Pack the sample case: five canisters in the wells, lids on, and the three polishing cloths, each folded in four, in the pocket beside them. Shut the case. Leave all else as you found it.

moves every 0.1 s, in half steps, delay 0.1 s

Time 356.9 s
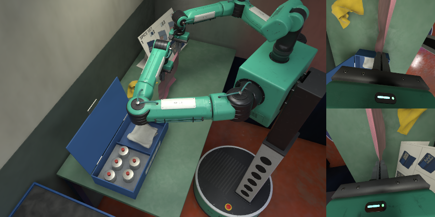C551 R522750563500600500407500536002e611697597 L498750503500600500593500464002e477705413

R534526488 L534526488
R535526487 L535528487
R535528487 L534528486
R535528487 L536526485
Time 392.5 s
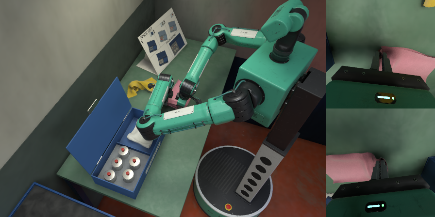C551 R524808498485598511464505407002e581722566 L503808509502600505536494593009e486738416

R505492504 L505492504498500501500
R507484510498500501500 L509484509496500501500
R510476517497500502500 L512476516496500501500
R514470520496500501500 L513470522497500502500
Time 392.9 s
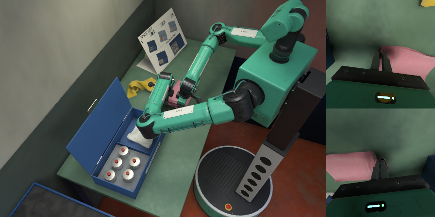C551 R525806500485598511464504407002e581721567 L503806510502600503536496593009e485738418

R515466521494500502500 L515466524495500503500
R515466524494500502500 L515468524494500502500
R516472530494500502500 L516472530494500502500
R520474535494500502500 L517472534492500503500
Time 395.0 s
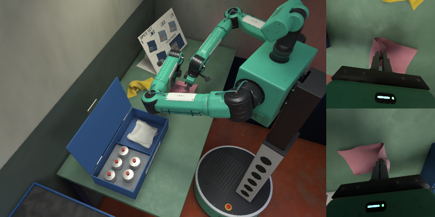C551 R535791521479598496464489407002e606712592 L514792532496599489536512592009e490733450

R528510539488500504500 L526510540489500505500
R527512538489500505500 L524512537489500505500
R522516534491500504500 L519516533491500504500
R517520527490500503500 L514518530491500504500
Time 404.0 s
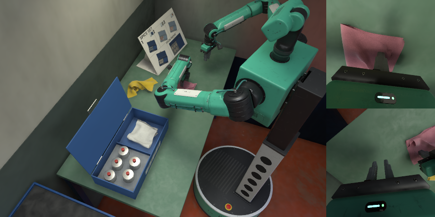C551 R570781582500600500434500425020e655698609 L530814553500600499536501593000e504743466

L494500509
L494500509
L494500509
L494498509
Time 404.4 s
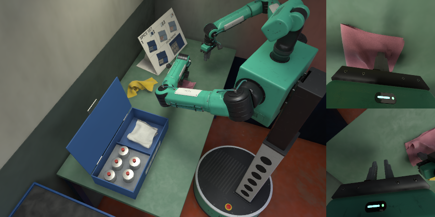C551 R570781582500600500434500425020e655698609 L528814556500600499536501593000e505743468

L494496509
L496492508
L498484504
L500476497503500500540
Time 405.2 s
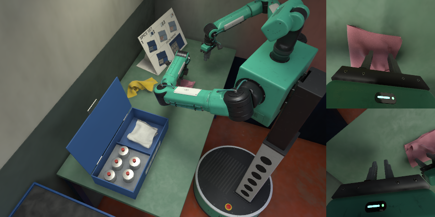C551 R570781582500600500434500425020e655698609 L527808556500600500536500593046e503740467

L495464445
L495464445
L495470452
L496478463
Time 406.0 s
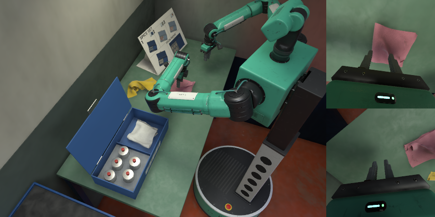C551 R570781582500600500434500425020e655698609 L525798541500600500536500593046e493737453

L499506496502500499500
L497516490504500499500
L496528483506500498500
L494536482506500498500
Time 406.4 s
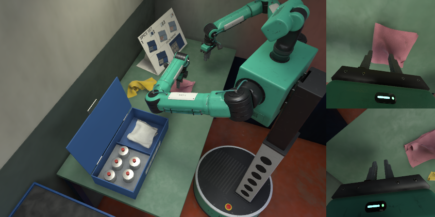C551 R570781582500600500434500425020e655698609 L525799540500600501536499593046e493738452

L494538482506500498500
L496534483506500498500
L498528487503500498500
L500522493
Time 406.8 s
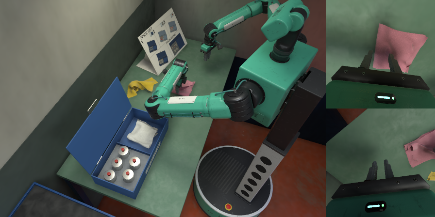C551 R570781582500600500434500425020e655698609 L523808537502600506536494593046e493742446

L499518496
L500516497
L500516497
L500516497
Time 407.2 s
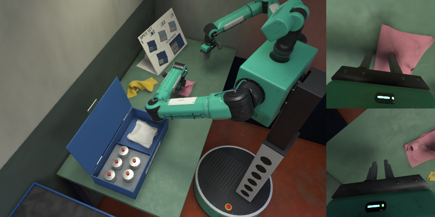C551 R570781582500600500434500425020e655698609 L523812536502600506536494593046e493744445

L500512497
L502508499
hold
L502506499502500499500
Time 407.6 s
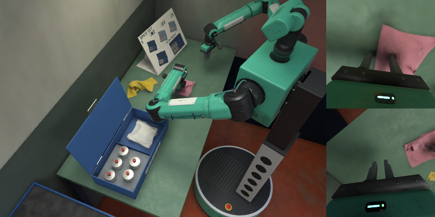C551 R570781582500600500434500425020e655698609 L523814536502600506536494593046e494745445

hold
hold
L502506499502500499496
L501506502503500500492
L503506505
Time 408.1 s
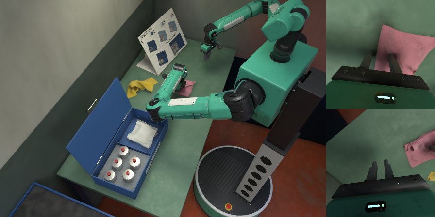C551 R570781582500600500434500425020e655698609 L523815536502600505536494593046e494745446

L505506507503500498494
L506506508
L505506507504500499495
L504506509
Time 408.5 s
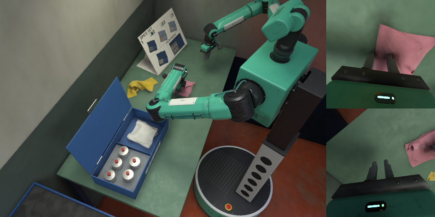C551 R570781582500600500434500425020e655698609 L523815536502600505536494593035e494745446

L505506507503500498493
hold
L503506505504500499495
L505506507
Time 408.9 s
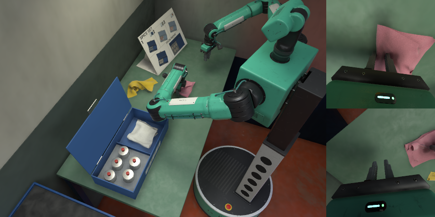C551 R570781582500600500434500425020e655698609 L524815537502600506536493593026e495745447

L505506507503500498495
L505506507
L503506505502500499495
L503506505
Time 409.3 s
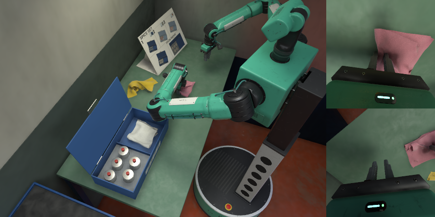C551 R570781582500600500434500425020e655698609 L524815538503600508536492593018e495745447

L502506503500500500493
L504506502
L505506504502500499500
hold
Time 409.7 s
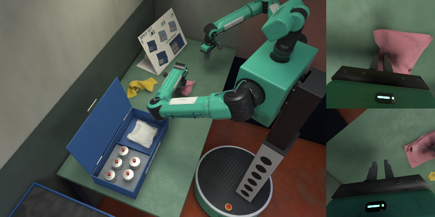C551 R570781582500600500434500425020e655698609 L524815540503600508536491593012e495745448

L503506500500500500495
L503506500
L502504499
hold
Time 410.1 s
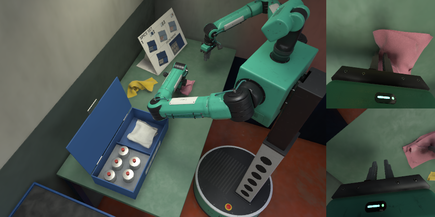C551 R570781582500600500434500425020e655698609 L525815541503600509536490593012e496746448

hold
L500502497
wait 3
L500498497
L502492499498500501500
L503484500495500503500
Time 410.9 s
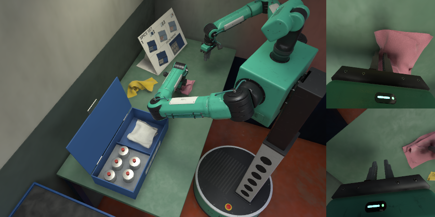C551 R570781582500600500434500425020e655698609 L525814541503600509536491593011e496746448

L504478502494500502500
L503470505494500502500
L504466509495500503500
L505464511497500502500
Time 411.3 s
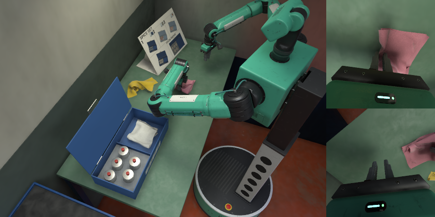C551 R570781582500600500434500425020e655698609 L525810542502600505536495593011e496743452

L505462511496500501500
L505460511496500501500
L505462511497500502500
L504468509
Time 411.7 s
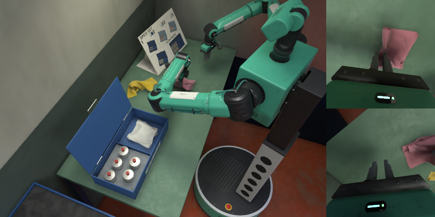C551 R570781582500600500434500425020e655698609 L527801545500600501537499593011e496739457

L503478505498500501500
L503488500
hold
hold
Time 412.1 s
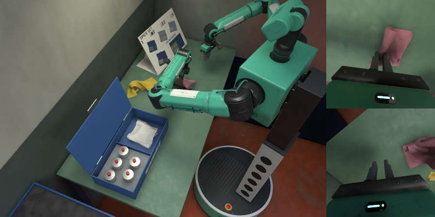C551 R570781582500600500434500425020e655698609 L527797547499600500537500593011e496737459

hold
L498494497
L498486497500504500500
L498476494500508500500
L497468492500510500500
L495458493500512500500
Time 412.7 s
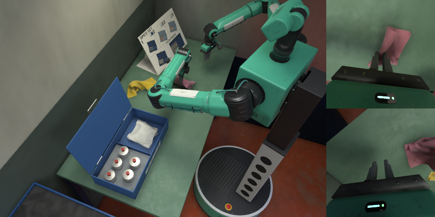C551 R570781582500600500434500425020e655698609 L527795546499600500539500592011e496736459

L495452493500514500500
L494452492499516498500
L493454490499516498500
L491454484500520500500
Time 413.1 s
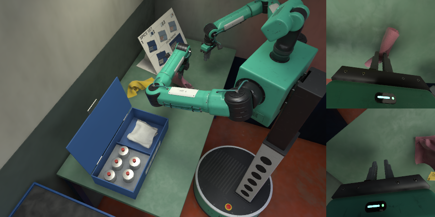C551 R570781582500600500434500425020e655698609 L526785545500600500549500587011e493731458

L488458479500524500500
L484462474500528500500
L481466469500532500500
L481468467500534500500
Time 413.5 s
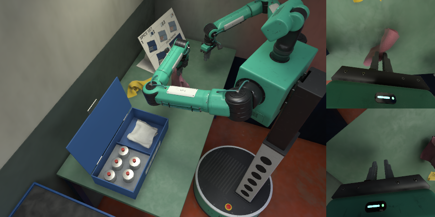C551 R570781582500600500434500425020e655698609 L524777542500600500561500579011e490725455

L480470465500534500500
L480470465499534498500
L479468463499536498500
L479470463500536500500
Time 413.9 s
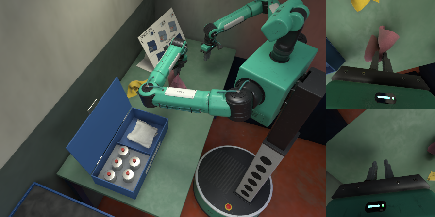C551 R570781582500600500434500425020e655698609 L519770535500600500581500558011e486721448

L480470465500536500500
L480470465500534500500
L480470465500534500500
L480470465499536498500
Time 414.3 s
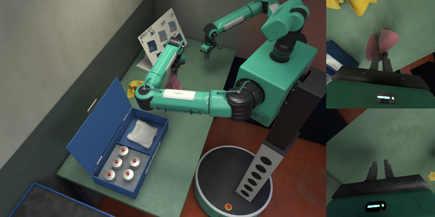C551 R570781582500600500434500425020e655698609 L515764528499600500593501537011e482716441

L480470465499536498500
L479472463500536500500
L478476462500534500500
L478480459500534500500
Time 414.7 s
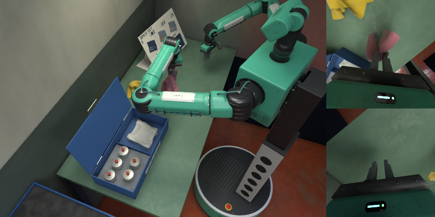C551 R570781582500600500434500425020e655698609 L510758520500600500600500507011e480713433

L476486456500534500500
L474492452500534500500
L476494456500534500500
L486496473500520500500
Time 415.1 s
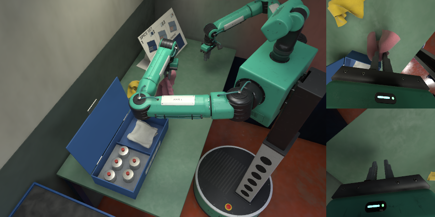C551 R570781582500600500434500425020e655698609 L504755511500600500598501481011e478710422

hold
L502500499
hold
hold
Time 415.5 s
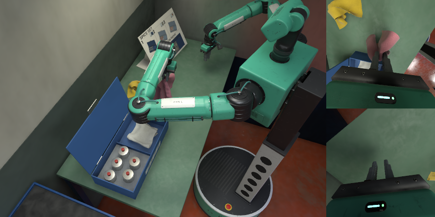C551 R570781582500600500434500425020e655698609 L502754508500600500596501472011e478710419

L502498496500500500500
L500498493500504500500
L488496476500516500500
L477496460500530500500
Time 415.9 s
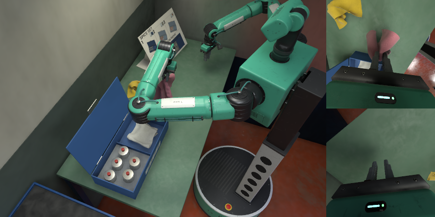C551 R570781582500600500434500425020e655698609 L502755507500600500596500472011e478710418

L473496451500536500500e500486451
L475496451499534498500
L474494452500534500500
L474496452500536500500
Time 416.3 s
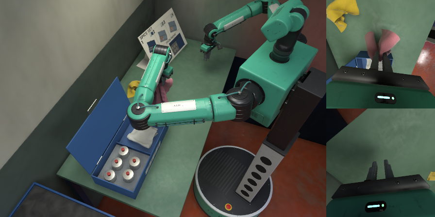C551 R570781582500600500434500425020e655698609 L497754498500600500586500449011e478708408

L475496451500536500500
L475496451500536500500
L474496452500534500495
L474496452497534500500
